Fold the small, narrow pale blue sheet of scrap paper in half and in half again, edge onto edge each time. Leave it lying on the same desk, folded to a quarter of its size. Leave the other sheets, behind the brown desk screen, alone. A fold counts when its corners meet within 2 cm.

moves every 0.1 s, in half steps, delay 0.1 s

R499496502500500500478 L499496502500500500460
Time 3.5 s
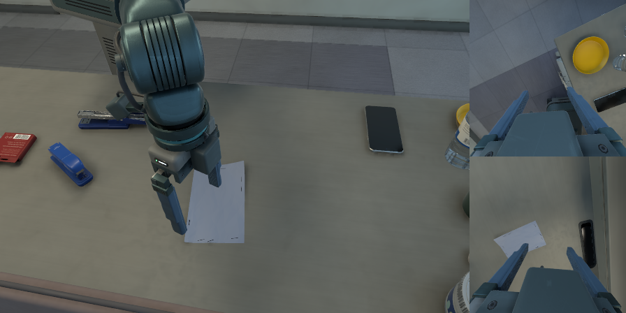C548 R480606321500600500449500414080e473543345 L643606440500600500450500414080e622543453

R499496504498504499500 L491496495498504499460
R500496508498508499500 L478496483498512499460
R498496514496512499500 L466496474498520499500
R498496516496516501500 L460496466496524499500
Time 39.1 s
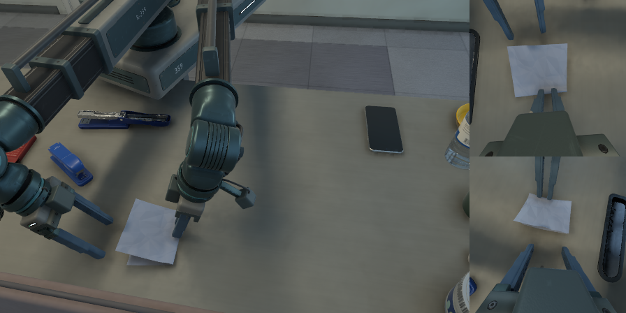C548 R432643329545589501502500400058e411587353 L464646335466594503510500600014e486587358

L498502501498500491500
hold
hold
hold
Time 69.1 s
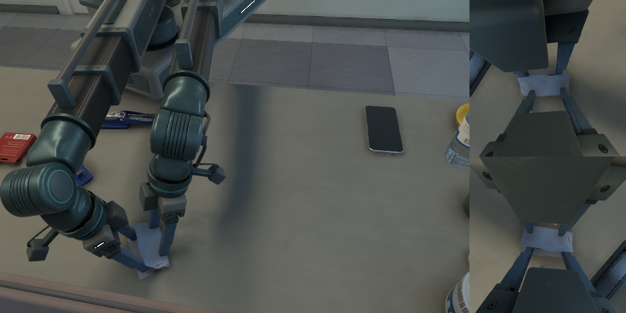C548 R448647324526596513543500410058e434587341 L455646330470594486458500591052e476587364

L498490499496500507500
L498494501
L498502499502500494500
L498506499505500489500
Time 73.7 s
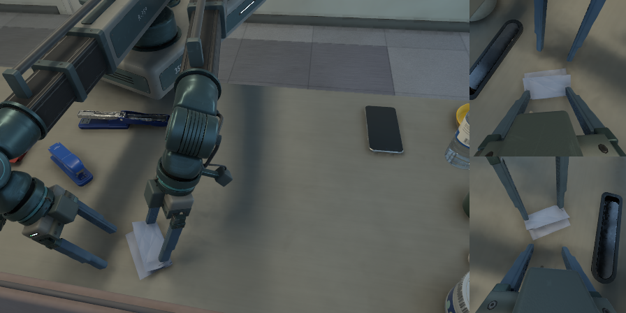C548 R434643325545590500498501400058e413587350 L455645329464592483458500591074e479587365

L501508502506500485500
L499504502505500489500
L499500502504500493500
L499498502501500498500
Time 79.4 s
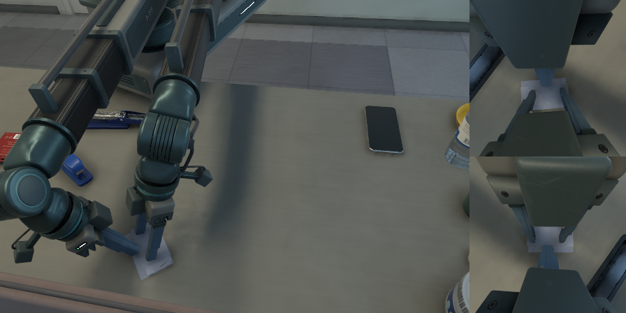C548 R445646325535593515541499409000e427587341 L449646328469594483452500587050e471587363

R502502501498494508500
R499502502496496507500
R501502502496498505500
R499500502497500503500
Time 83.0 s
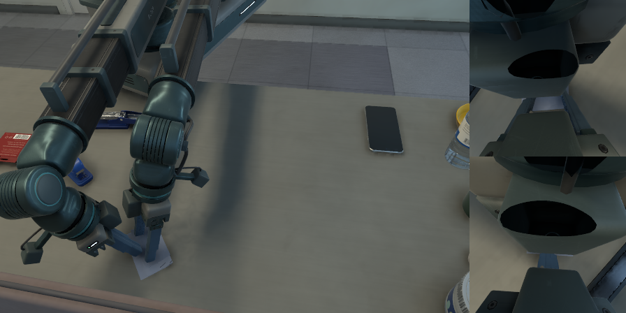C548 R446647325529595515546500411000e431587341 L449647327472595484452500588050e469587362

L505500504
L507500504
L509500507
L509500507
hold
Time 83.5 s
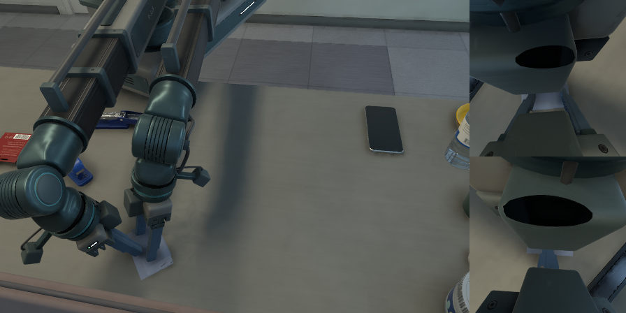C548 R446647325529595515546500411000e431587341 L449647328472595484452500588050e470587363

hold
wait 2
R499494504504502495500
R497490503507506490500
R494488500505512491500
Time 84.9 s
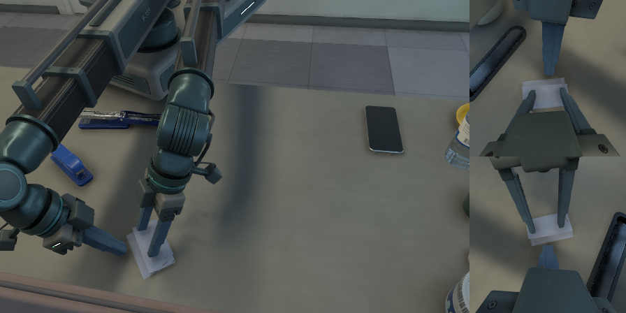C548 R439644324542590509518501402000e418588343 L451643328460589477452500588050e478588368

R487494501501508498500 L512482508493500510500
R494494500501504498500 L512486510495500509500
L510488507496500507500
L507492504
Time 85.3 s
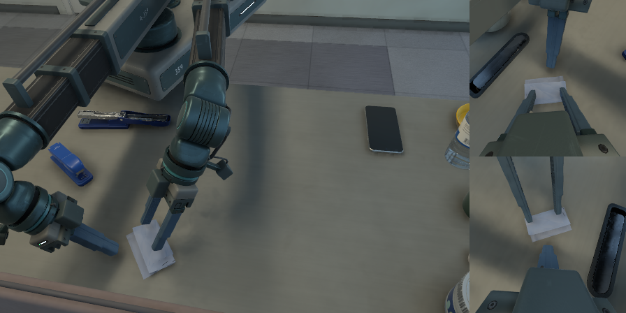C548 R437644324545589506511501401000e415587345 L453640330453584474452500587050e483587372

hold
hold
hold
R501498502 L499498502
R501500502 L499500502
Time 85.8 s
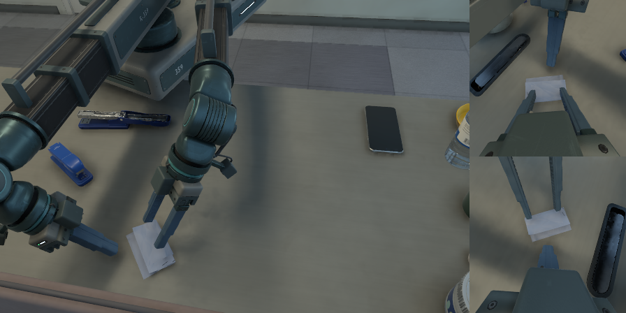C548 R437644324545589506511501401000e415587345 L454640330451583473452500587050e485587372

R499502502 L499502502
hold
hold
hold
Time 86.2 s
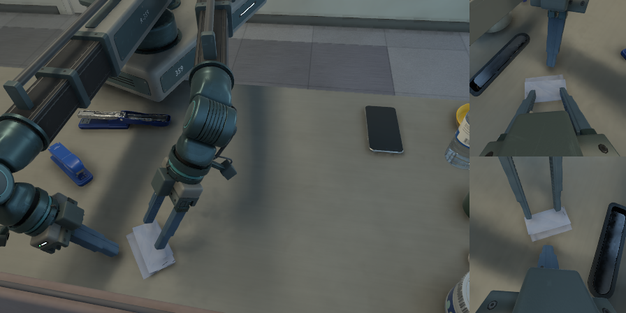C548 R437645324545589506511501401000e415588345 L454641330451583473452500587050e485588372

R508496502499494502500 L494498500502500499500
R513498504499488504500 L486502498504500495500
R520500504499480504500 L480506496505500491500
R522500504499476504500 L480510496505500489500
R524500505498476501500 L485512496507500490500
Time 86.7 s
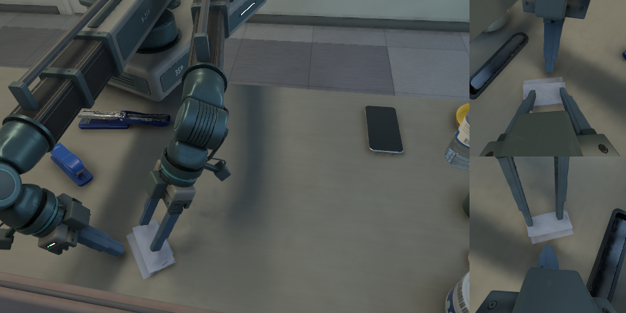C548 R439645324543590509520500402000e418588343 L451642329454585475451500587050e481588371

R523498507498476501500 L490512497508500488500
R519498507499478502500 L496510499506500487500
R515496506499482502500 L496508499506500487500
R509498505499486504500 L498506501505500491500
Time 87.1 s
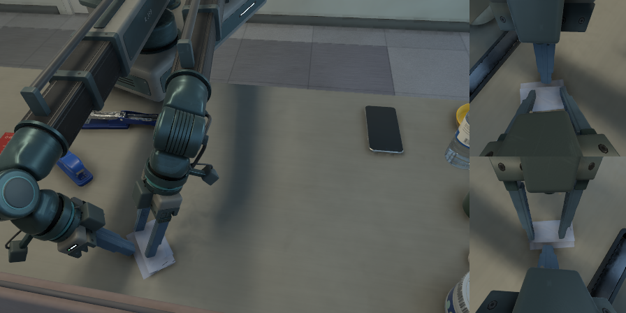C548 R444646325539591516537500407000e424588340 L449645328462590479452500587050e475588367

R505498504499490504500 L499502502504500493500
R503498503498494506500
R503500503496496505500 L500498500503500497500
R501500502497498503500
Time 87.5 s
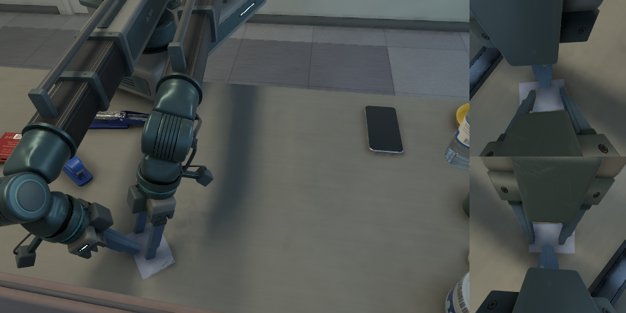C548 R445646325535592518544501410000e427588339 L448647328467592482452500587050e472588365

R499500502498498501500
hold
hold
R500498500499500502500
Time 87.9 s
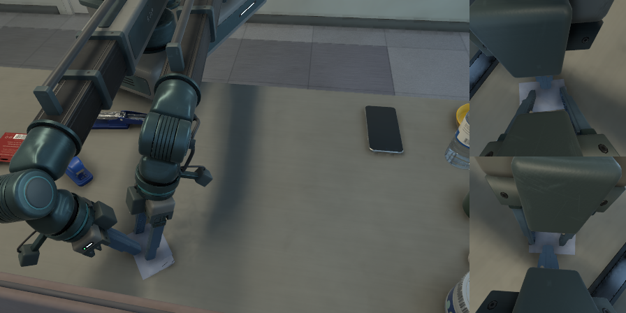C548 R446647326533593517546500411000e428588340 L448647328468593483451500587050e471588364

hold
R502498501499500502500 L499498502
hold
hold
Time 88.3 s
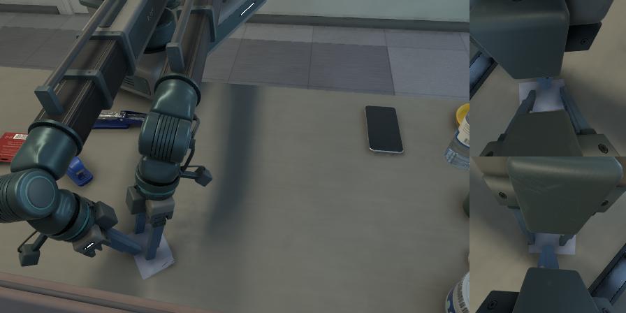C548 R446647326532593517546500411000e429588340 L448647328468593483452500587050e471588364

L498498499
R500498500 L494498498
L494498498
L494498498
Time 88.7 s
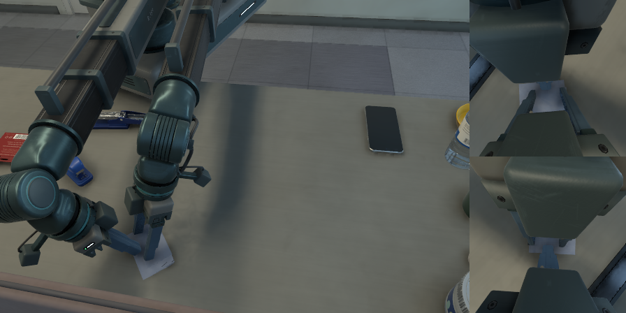C548 R445647326532593517546500411000e429588340 L448647328468593483452500587050e471588364

L494498498
L494498498
L496498499
hold
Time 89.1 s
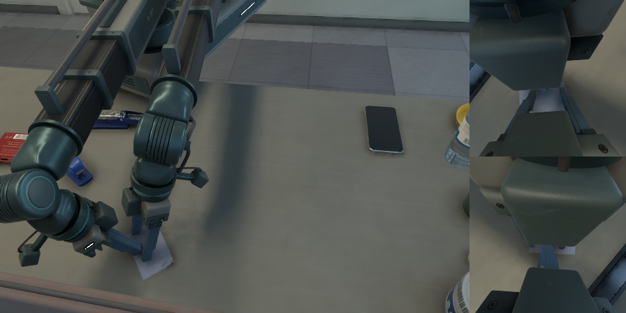C548 R445647326532593517546500411000e429588340 L447647327468593483452500587050e470588363

L498498499
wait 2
R502498501 L501496502498500501500
L503494503497500503500
L507496504
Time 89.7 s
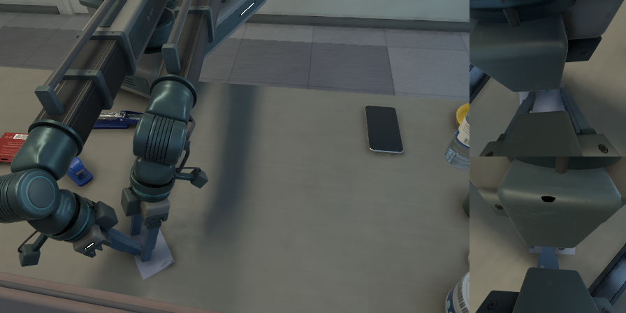C548 R446647326532593517546500411000e429588340 L447646328467593482452500587050e470588364

L509498505
L509498507
L507498504
L503500503501500498500
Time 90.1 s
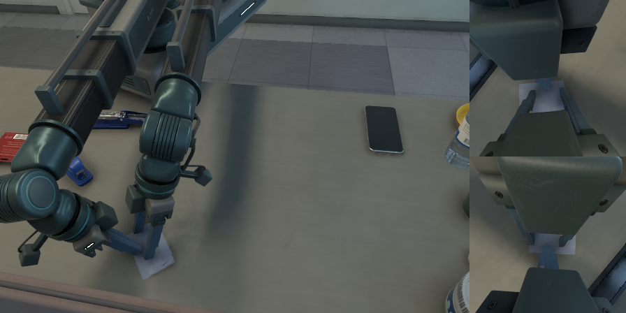C548 R446647326532593517546500411000e429588340 L448646328467592482452500587050e471588365

hold
L502500501502500499500
L502500501502500499500
L500500500501500498500
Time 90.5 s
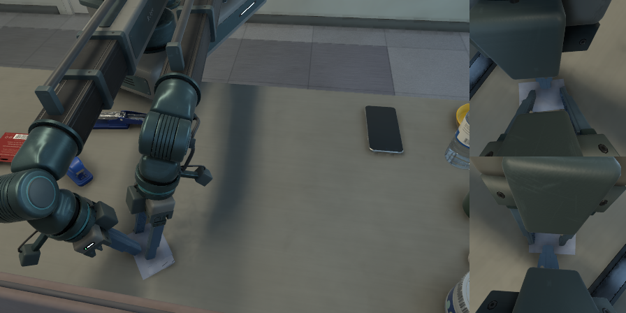C548 R446647326532593517546500411000e429588340 L449647328468593483452499587050e471588364

L498500499
L496498499
L494498498
L491498495
L489498495
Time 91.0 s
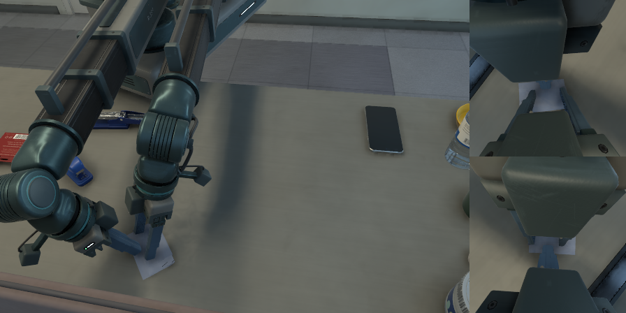C548 R446647326532593517546500411000e429588340 L448647328469593483451500587050e471588364

hold
L490498497
hold
hold
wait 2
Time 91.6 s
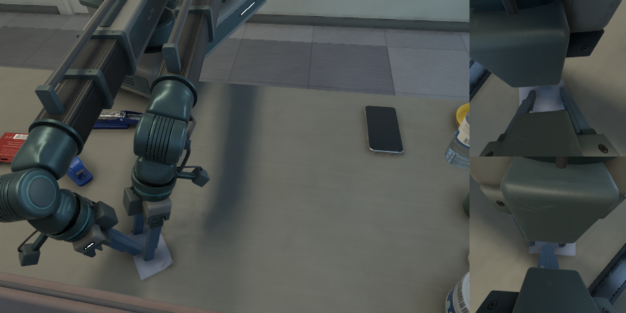C548 R445647325531594516546500411000e429588340 L448647328469594483451500587050e470588364

hold
L490498497
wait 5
L490496497499500504500
hold
hold
hold
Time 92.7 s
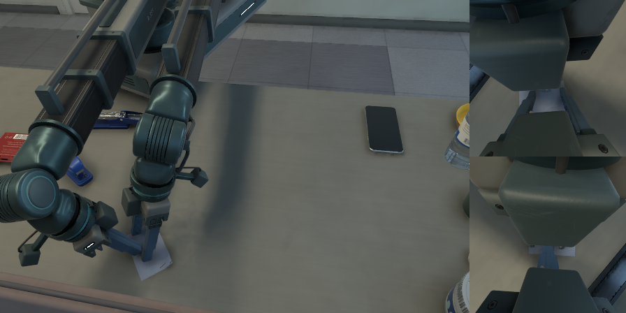C548 R446647326532593517546500411000e429588340 L447647327468593482451500587050e470588363

hold
L499494502496500505500
R500498500 L501488502493500510500
R500494500502502494500 L505486504492500512500
R498488499505504489500 L509486505494500513500
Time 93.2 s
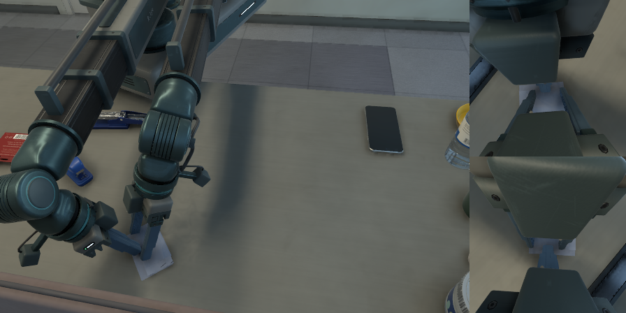C548 R446647325532593517546500411000e429588340 L447645328464591480451500587050e471588365

R494486500503512490500 L512484508495500511500
R490488499502520494500 L516482511493500510500
R484490500502524494500 L516482511493500510500
R478492496501526496500 L518484511493500510500
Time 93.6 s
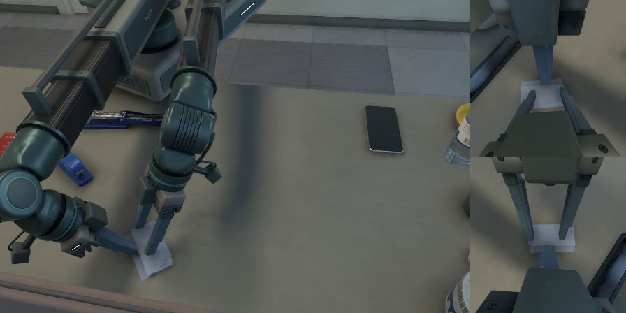C548 R444645325540590515536500407000e424588340 L450643329456587476451500587050e478588369

R478492496501524496500 L520484512495500509500
R478490496501520496500 L521484514495500509500
R478490496501518496500 L521484514495500509500
R480490496501516496500 L519486514496500507500
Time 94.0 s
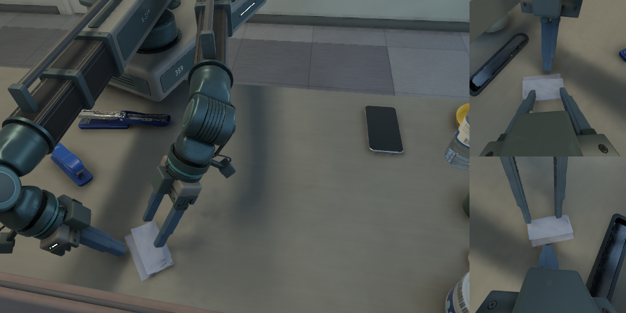C548 R439644324545589509520500402000e417588343 L454640331450582473451500587050e485588373

R484492498501512496500 L514488508496500505500
R488494499501508498500 L511492505
hold
L501496502
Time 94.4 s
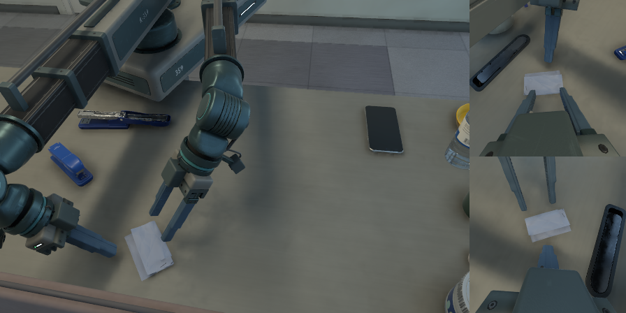C548 R436644323548588506512500401000e413588344 L457639333448580471451500587050e489588376

hold
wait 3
L501496504499500502500
hold
hold
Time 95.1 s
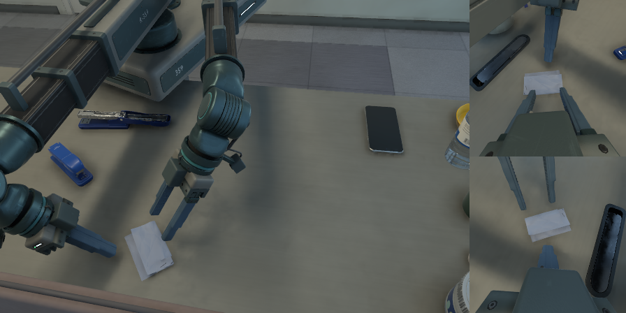C548 R436644323548588506512500401000e413588344 L457639333447580471451500587050e490588376

hold
R506496502498494499500 L494500498501502498500
R512498503499488502500 L487502494501502496500
R517500505499482504500 L482506491502500494500
R521500508499476504500 L479508488504500493500
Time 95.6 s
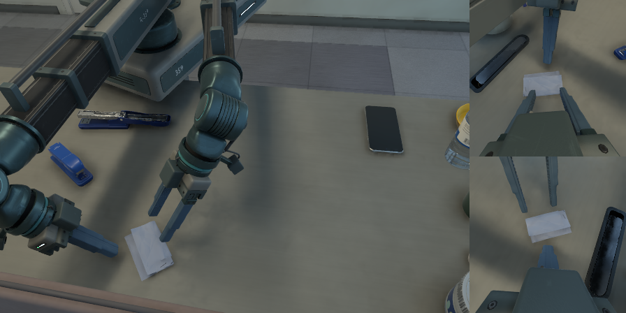C548 R437644323547588507516500401000e414588343 L455639332448581472452500588050e488588375

R523500508499474504500 L477510487505500491500
R521502506497476503500 L478512490505500489500
R519500505499480504500 L483514493506500487500
R515500504499482504500 L487514494508500486500
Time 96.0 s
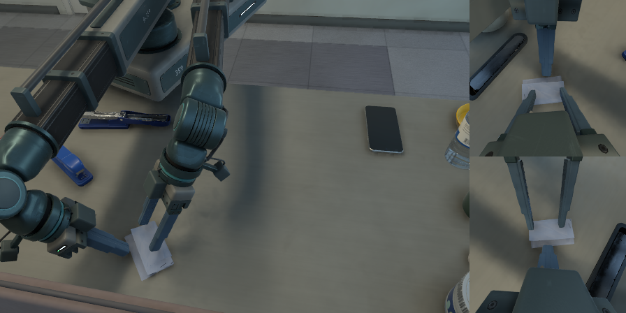C548 R441645324543589514532500405000e421588340 L451641330453585474452500588050e481588371

R512500503498486506500 L491512495508500486500
R507502504498490508500 L494510498506500487500
R503502503496494507500 L496506501505500489500
R501502502494496507500 L498504501505500491500
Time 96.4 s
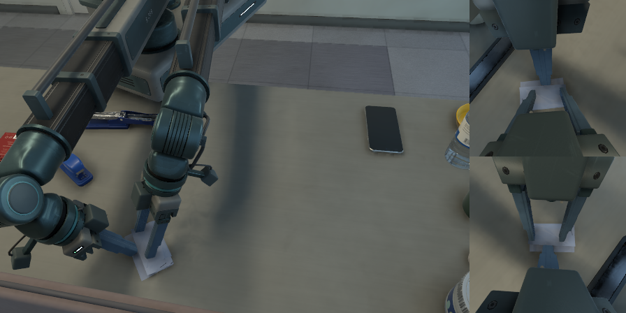C548 R444646325537591518543500410000e425588339 L449645328463591479452500588050e474588366

R501502502496496507500 L500502500504500493500
hold
R501498502499500502500
L499498502501500498500
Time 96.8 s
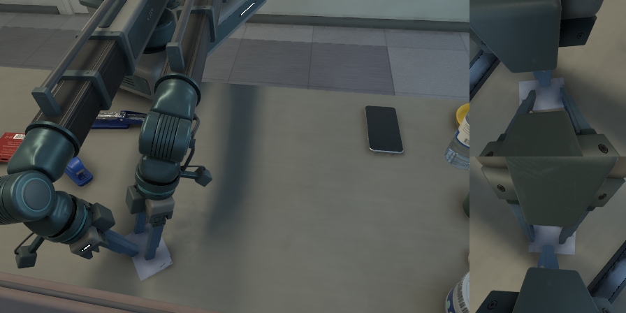C548 R445647325532593517546500411000e428588339 L448647328467593482452500588050e471588364

hold
L500498500
hold
R501500504499500502500
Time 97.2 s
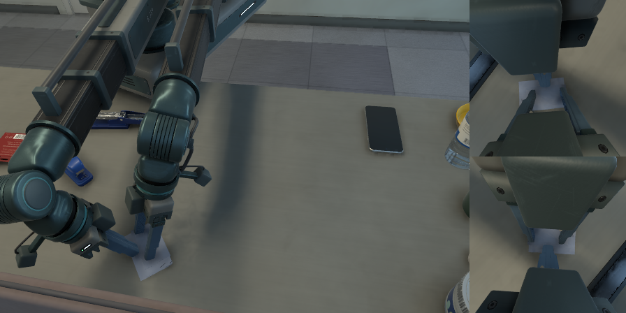C548 R445647325532593516546500411000e428588340 L448647328468593482452500588050e471588364

R503500505499500504500
hold
R503500505 L498500499
R503500505500500500500 L495500496
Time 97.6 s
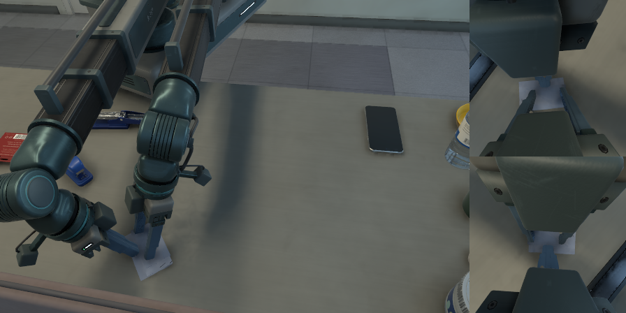C548 R445647325531594515546500411000e429588340 L448646328468593482452500588050e471588364

L493500496
L493500496
L495500496
L495500496
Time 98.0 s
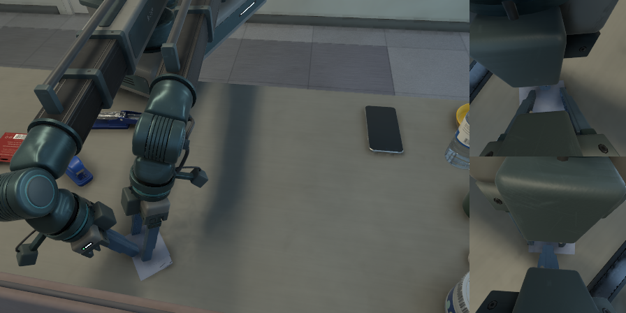C548 R445647325531594515546499411000e429588340 L447646328468593482452500588050e470588363

hold
hold
hold
L502498501499500502500
L506498502499500504500
